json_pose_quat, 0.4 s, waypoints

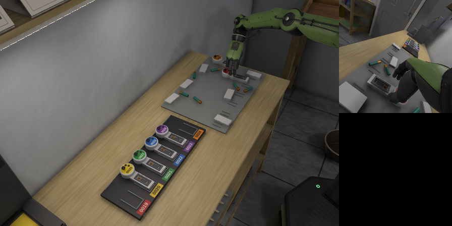R 139 -698 60, 1 4 -100, 88 48 3, 46, tips 15 16 125, 24 77 126, 7 78 126, -10 41 66. Base. Camera 1004 141 918, -36 -62 -70, -84 54 -5
{"arm": {"position": [0.139, -0.698, 0.060], "rotation": [0.007, -0.509, -0.860, -0.020], "gripper": 0.046, "thumb": [0.015, 0.016, 0.125], "index": [0.024, 0.077, 0.126], "middle": [0.007, 0.078, 0.126], "ring": [-0.010, 0.041, 0.066]}, "base": [0.000, 0.000, 0.000]}

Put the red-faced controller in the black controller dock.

{"arm": {"position": [0.135, -0.697, 0.029], "rotation": [-0.001, -0.520, -0.854, 0.000], "ring": [-0.010, 0.041, 0.065]}}
